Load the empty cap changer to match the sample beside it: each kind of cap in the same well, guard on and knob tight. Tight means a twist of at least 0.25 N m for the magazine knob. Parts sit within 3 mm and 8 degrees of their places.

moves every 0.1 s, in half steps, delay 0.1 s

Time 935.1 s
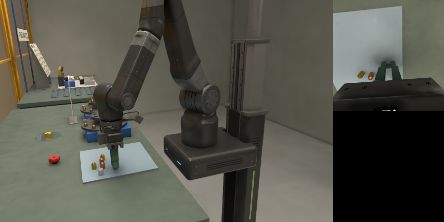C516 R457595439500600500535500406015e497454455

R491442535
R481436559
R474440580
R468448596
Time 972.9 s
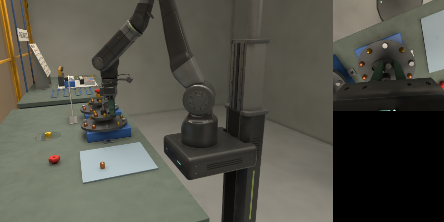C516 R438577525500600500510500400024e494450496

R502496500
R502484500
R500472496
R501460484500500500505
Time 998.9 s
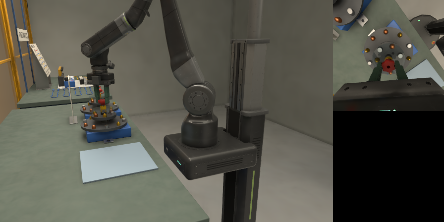C516 R428564527500600500588500452034e495449496

R500500500500612500500
R500500500500612500500
R500500500500612500500
R500500502500612500500
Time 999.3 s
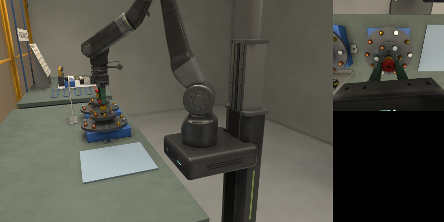C516 R428564527500600500524500403034e495449496

R500500502500612500500
R500500502500612500500
R500500502500612500500
R500500502500612500500
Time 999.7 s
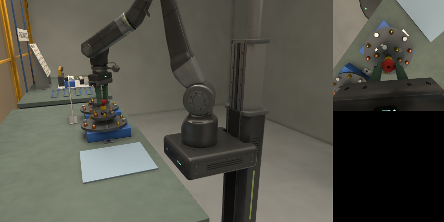C516 R428564527500600500445500416034e495449496

R500500502500612500500
R500500502500612500500
R500500502500612500500
R500500502500612500500
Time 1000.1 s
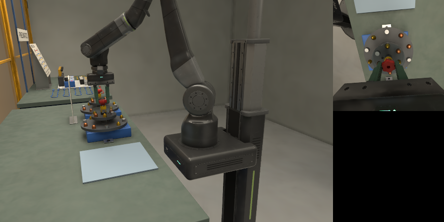C516 R428564527500600500401500484034e495449496

R500500502500612500500
R500498502500612500500
R502498502500612500500
R502498502500612500500
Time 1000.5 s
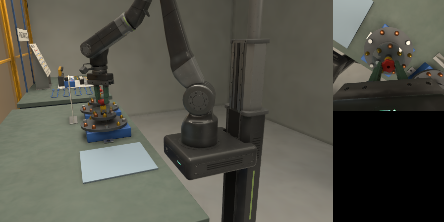C516 R428564527500600500421500561034e495449496

R502498502500612500500
R502498502500596500514
R502498502500566500513
R502498502500536500500
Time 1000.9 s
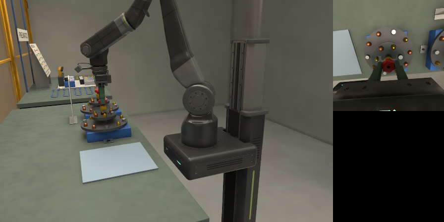C516 R428564527500600500477500597034e495449496

R502498502500516500500
hold
hold
hold
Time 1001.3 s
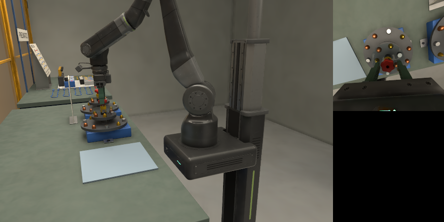C516 R428564527500600500483500599047e495449496

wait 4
R502500496
hold
hold
hold
R502498498500484500500
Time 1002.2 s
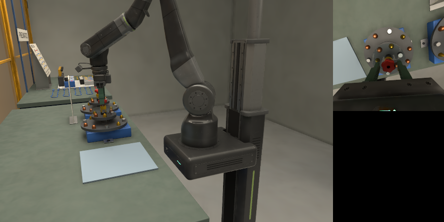C516 R428564527500600500483500599047e495449496

R502498498500464500500
R502498498500432500500
R502500500500404502500
R502500500500392502500
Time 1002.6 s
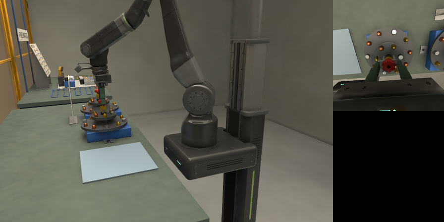C516 R428564527500600500449500586047e495449496

R502498498500388500500
R502498498500388500500
R502500498500388500500
R502500500500388500500
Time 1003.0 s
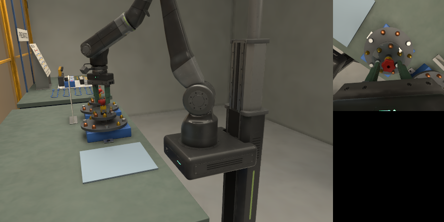C516 R428564527500600500402500522047e495449496

R502498498500388500500
R502498498500390500500
R502498498500388500500
R500500500500388500500
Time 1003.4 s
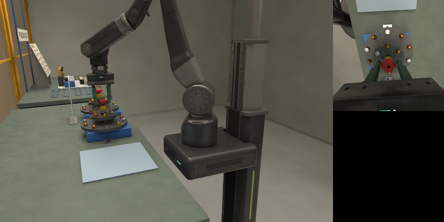C516 R428564527500600500418500443047e495449496

R500500500500388500500
R502498500500388500500
R502498498500388500500
R502498498500390500500
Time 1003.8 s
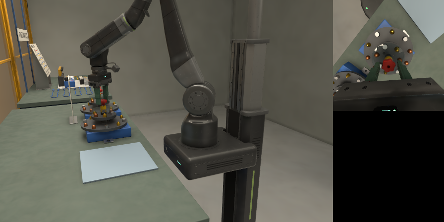C516 R428564527500600500486500401047e495449496

R502500498500390500500
R502498500500388502500
R502498500500388502500
R502498498500388500500
